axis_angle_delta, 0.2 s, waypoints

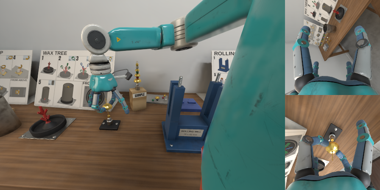R 418 -240 85, -1 1 -100, -34 94 1, 28, tips 0 -21 111, 76 0 122, 0 21 111, -76 0 122. L 387 241 323, 62 -54 -57, -78 -49 -38, 126, tips 0 73 123, 73 0 123, 0 -73 123, -73 0 123. Base. Head -53 26. Camera 132 -73 287, 55 -71 -44, -79 -61 0

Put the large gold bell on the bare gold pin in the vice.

right position: 0.0 -0.1 -0.6; rotation: 0.47 -0.87 0.11 0.1; gripper: 1.4; thumb: 0.0 0.5 -0.3; index: 0.0 0.0 0.0; middle: 0.0 -0.9 -0.5; ring: 0.0 0.0 0.0
left position: 0.0 0.0 0.0
base: 0.0 0.0 0.0
